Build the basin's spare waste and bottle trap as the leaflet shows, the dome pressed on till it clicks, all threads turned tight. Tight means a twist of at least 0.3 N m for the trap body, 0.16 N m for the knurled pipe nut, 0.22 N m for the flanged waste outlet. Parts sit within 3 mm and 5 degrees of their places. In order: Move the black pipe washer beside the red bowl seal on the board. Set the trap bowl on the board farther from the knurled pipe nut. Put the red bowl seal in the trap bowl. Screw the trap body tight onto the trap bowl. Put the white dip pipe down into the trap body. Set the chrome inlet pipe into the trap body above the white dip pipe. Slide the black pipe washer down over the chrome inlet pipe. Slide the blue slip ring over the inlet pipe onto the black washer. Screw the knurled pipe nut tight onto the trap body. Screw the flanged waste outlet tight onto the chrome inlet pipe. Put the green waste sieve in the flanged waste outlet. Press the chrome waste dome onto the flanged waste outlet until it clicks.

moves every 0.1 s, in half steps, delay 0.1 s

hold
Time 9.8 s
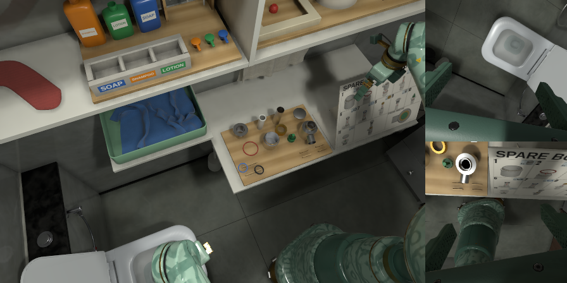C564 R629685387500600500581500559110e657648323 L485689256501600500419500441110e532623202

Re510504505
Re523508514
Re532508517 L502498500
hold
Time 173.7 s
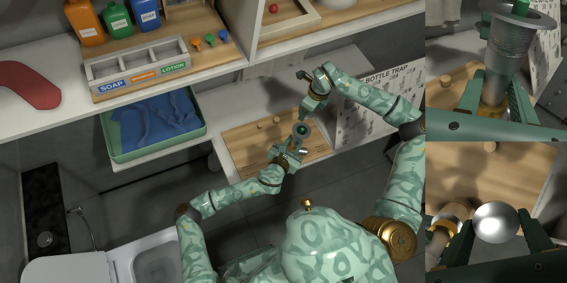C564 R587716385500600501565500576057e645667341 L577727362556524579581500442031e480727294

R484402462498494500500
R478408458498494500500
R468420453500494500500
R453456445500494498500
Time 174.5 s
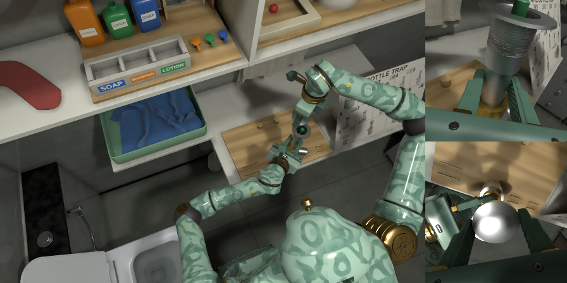C564 R571699366501600500559499581057e637656340 L577727362556524579581500442031e480726294

hold
R500500498
hold
hold
hold
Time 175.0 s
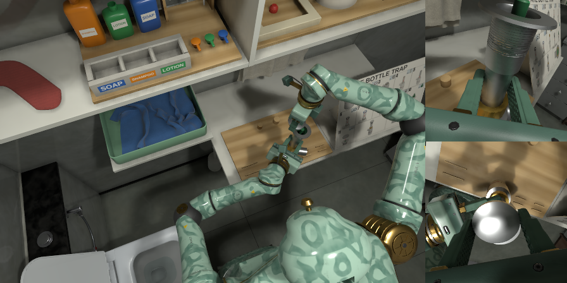C564 R570699365500600500558500581057e637657341 L577727362556524579581500442031e480726294

R515500489
R528502481502500498500
R530504479
R522510482
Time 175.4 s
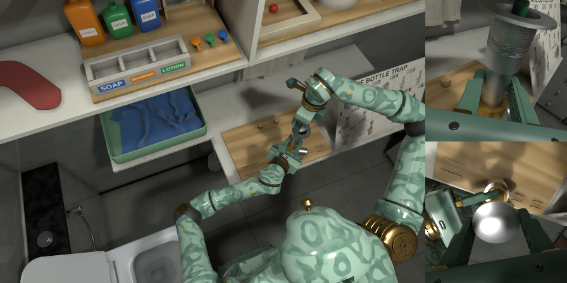C564 R575700362500600501558499581057e642658339 L577727362556524579581500442031e480726294

R511514489
R505518494
R500518498
R500516500
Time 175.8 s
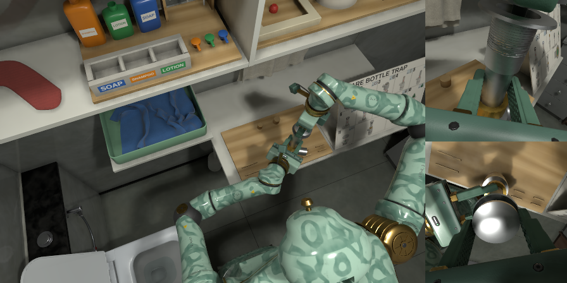C564 R576704361501600501559499581057e644660339 L577727362556524579581500442031e480726294

R500516500
R500520498
R500520500
hold
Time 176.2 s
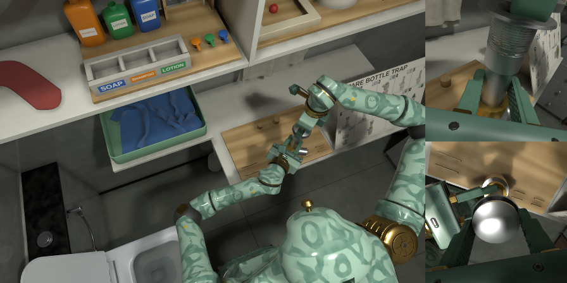C564 R576704361500600502559499581057e644660339 L577727362556524579582500442031e480726293

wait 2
R502510500
R502502500498500498519 L500498500500500500540
R500500500 L500498500500500500540
R500500498 L500498498500500500533
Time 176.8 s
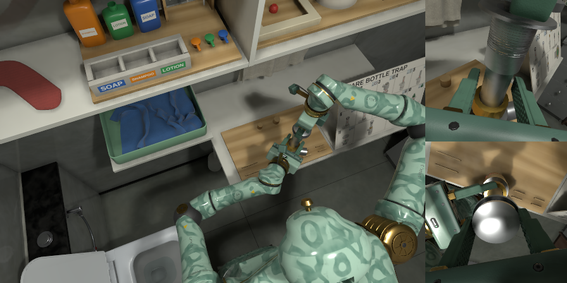C564 R576704361501600501558499581057e643660339 L577726362556524579582500442071e480726294

hold
hold
hold
R500494498
R502474498
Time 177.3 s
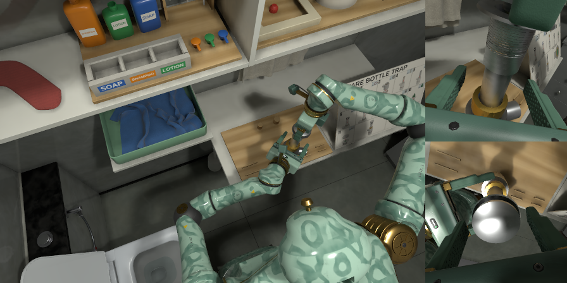C564 R576704361501600501559499581076e644660339 L577726362556524579581500442076e480726294

R510452501 L498500496
R538452506 L488498483
R567468511 L475496465
R585482512 L467494450
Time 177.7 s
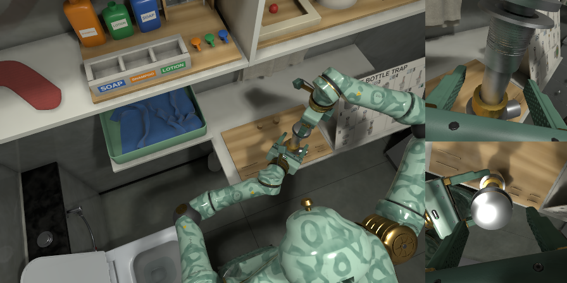C564 R581696362501600501558499581076e648657335 L575726360556524579581500442076e477727292

R587490513 L462492442
R575494511 L458492440
R560494508 L458492442
R534496505 L463494450
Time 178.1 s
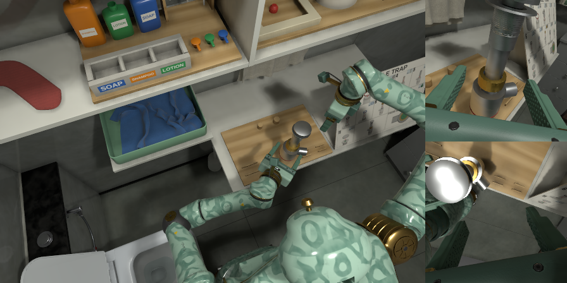C564 R598694364500600501558499581076e659658329 L567725348556524579581500442076e467730286

R512498501 L472494459
R502500500 L484498476
hold
hold
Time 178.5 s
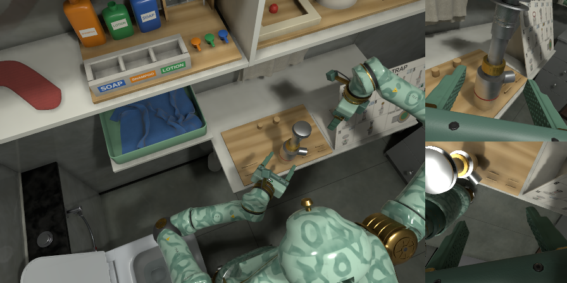C564 R601693365501600501558499581076e660659328 L562724341556524579581500442076e463731282

hold
hold
hold
hold
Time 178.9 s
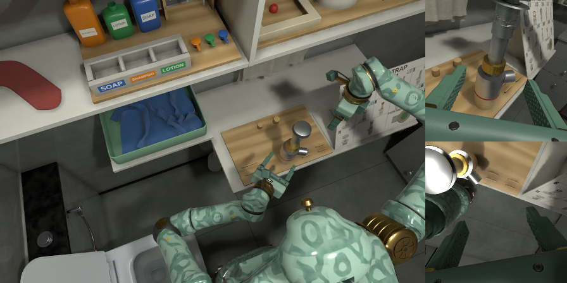C564 R601694365501600501558499581076e660659328 L562724341556524579581500442076e463731283

hold
hold
hold
hold
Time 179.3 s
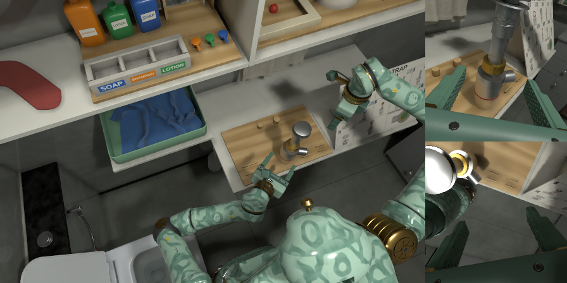C564 R601694365501600501558499581076e660659328 L562724341556524579581500442076e463731283

hold
hold
hold
hold
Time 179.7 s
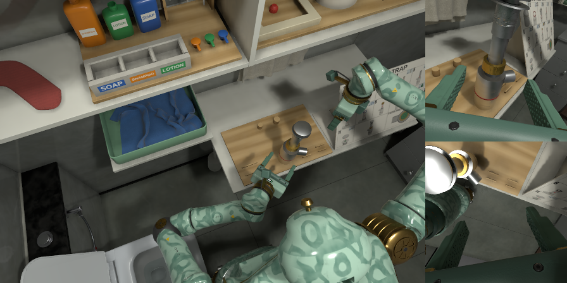C564 R601694365501600501558499581076e660659328 L562724341556524579581500442076e463731283

done
